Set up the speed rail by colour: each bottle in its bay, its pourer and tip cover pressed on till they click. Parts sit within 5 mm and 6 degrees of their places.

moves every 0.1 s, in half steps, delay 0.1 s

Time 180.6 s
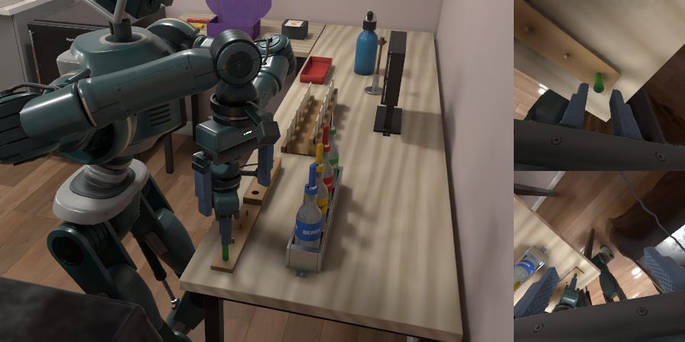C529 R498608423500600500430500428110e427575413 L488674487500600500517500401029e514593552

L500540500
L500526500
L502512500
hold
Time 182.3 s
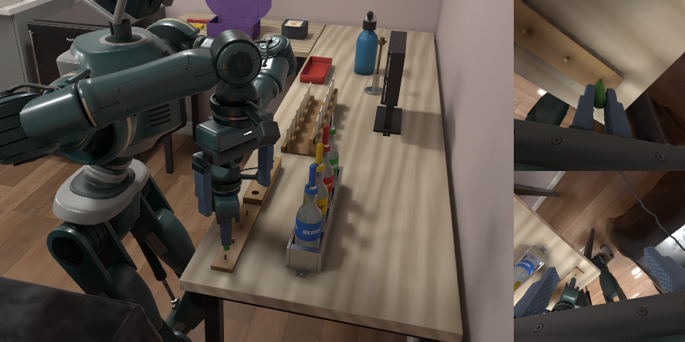C529 R498608423500600500430500428110e427575413 L489674488500600500517500401014e514594553

L549436562
L559444575
L562448579
L562450579
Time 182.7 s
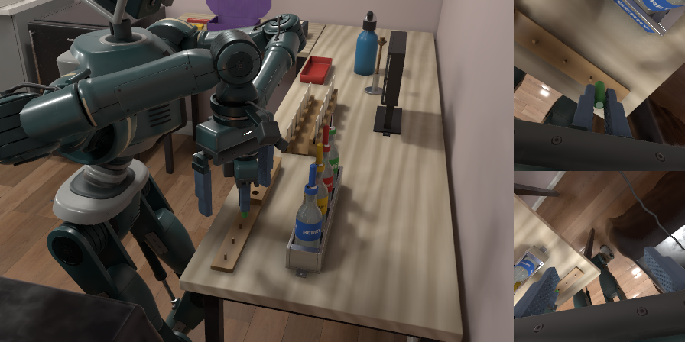C529 R498608423500600500430500428110e427575413 L499661502500600500517500401014e520585568

L561450577e512470593
L563450577e504470592
L562450579
L562452579
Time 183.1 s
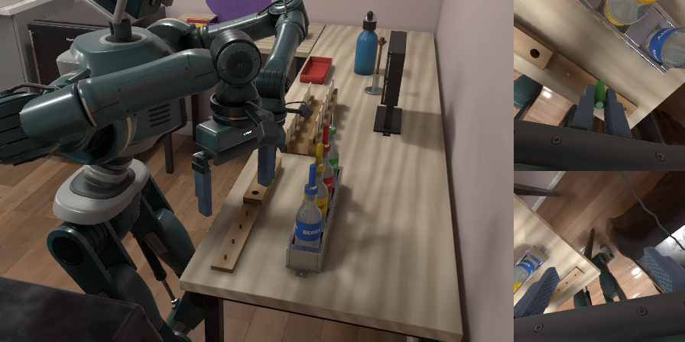C529 R498609423500600500430500428110e427575413 L513650518500600500517500401014e523579589

L563450577
L561450577
L561450577
L563452577e481492569
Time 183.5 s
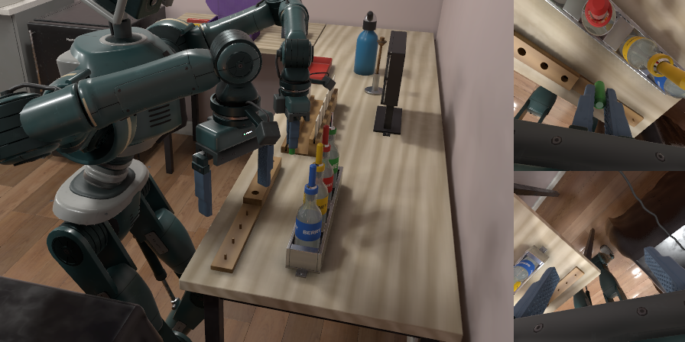C529 R498608423500600500430500428110e427575413 L526639535500600500517500401014e522577608

L563450577e477490563
L562450579
L563452577
L561458575
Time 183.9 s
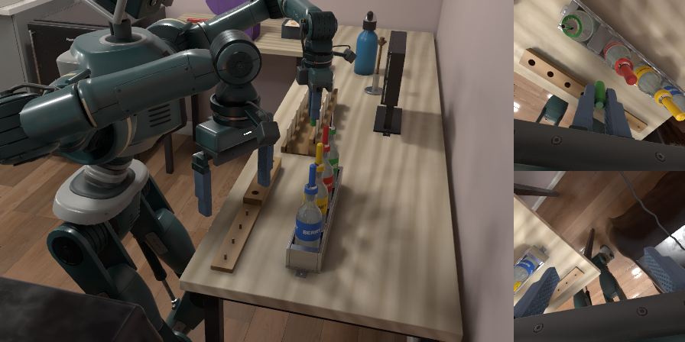C529 R498609423500600500430500428110e427575413 L540628552500600500517500401014e517576622

L557466571
L542480554
L526490533
L513496515
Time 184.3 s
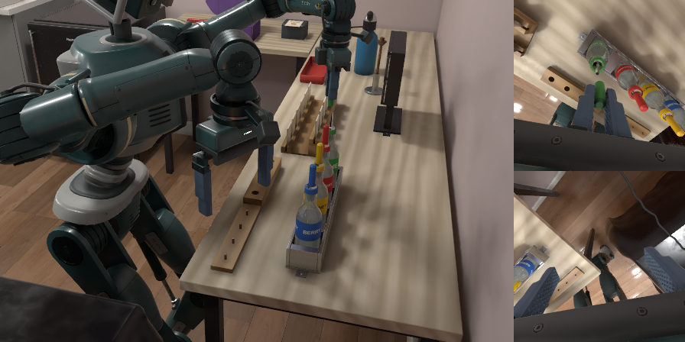C529 R498608423500600500430500428110e427575413 L550622565500600500517500401014e514577630

hold
hold
hold
L500512498
L502522498
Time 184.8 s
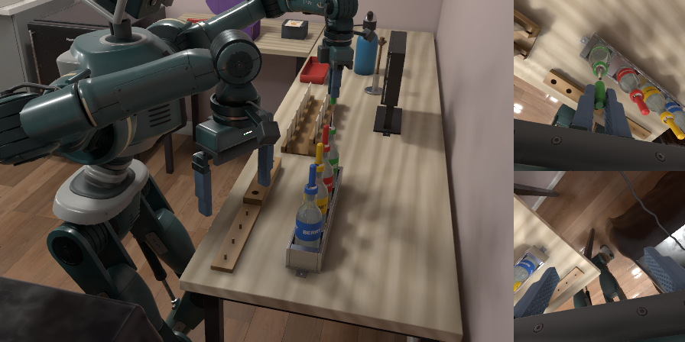C529 R498608423500600500430500428110e427575413 L551622566500600500517500401014e514577631

L502528498e500504502
L500528500
L498528500
L500530500
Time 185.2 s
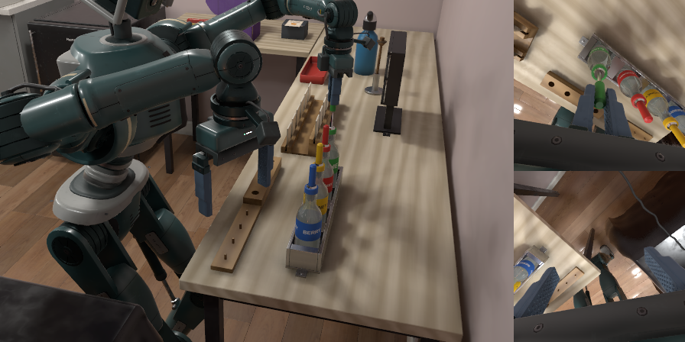C529 R498609423500600500430500428110e427575413 L551627566500600500517500401014e514578631

L502540500
L500548500
L500546500
L500538500
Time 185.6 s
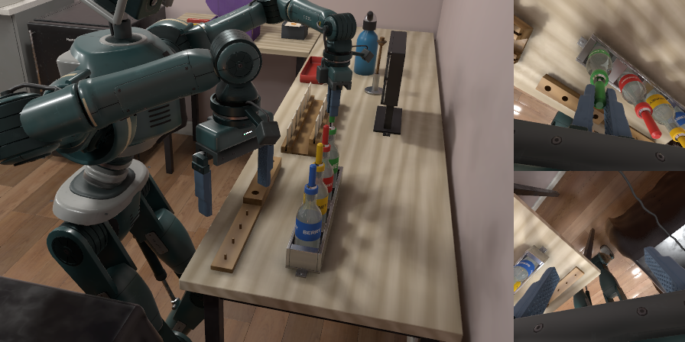C529 R498608423500600500430500428110e427575413 L551636566500600500517500401014e515582632

L500534500
L500542500
L500544500
L500542500
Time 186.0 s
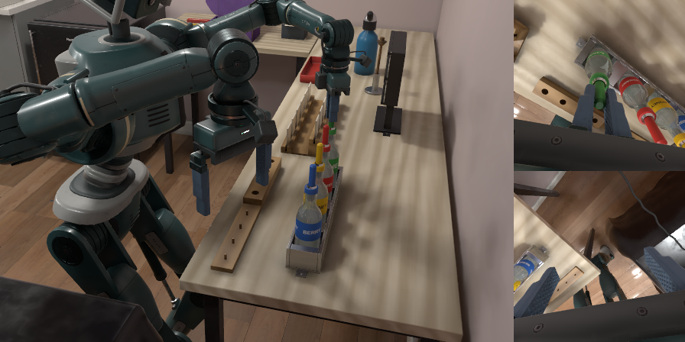C529 R497608423500600500430500428110e427575413 L551638566502600500517500401014e515583632

L500530500
L500516500
L500502500
L500490500e498488498
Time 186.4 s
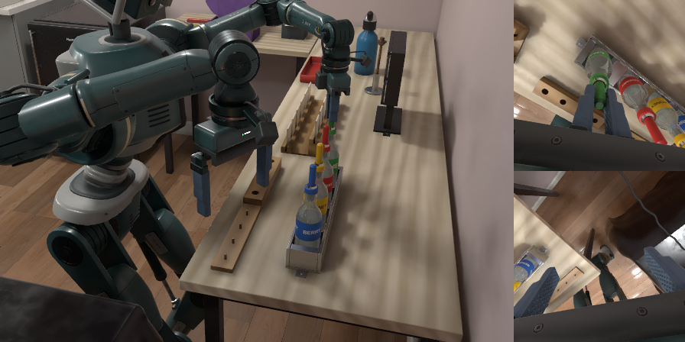C529 R497609423500600500430500429110e427575413 L551638566501600500517500401014e515583632

L500486500
hold
hold
hold
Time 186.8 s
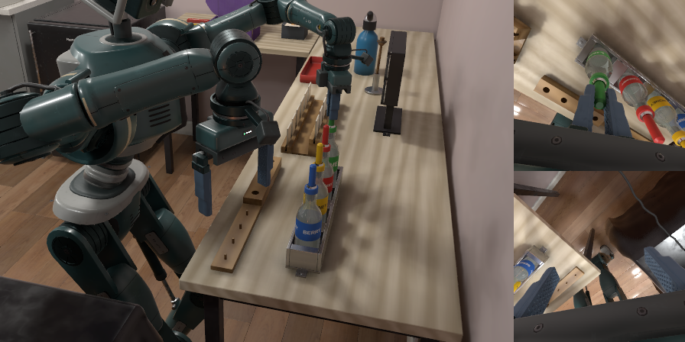C529 R498608423500600500430500428110e427575413 L552636566500600500517500401014e515582632

hold
L502504498
L502508496500500500512
L502508496
hold
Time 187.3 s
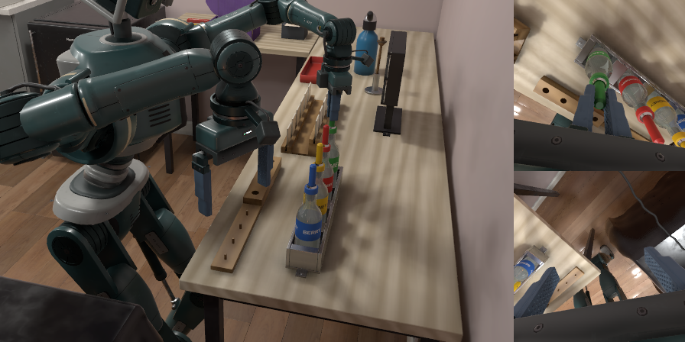C529 R498608423500600500430500428110e427575413 L552637566500600500517500401015e515582632

hold
L500498502
L500490502
L498478502500500500534
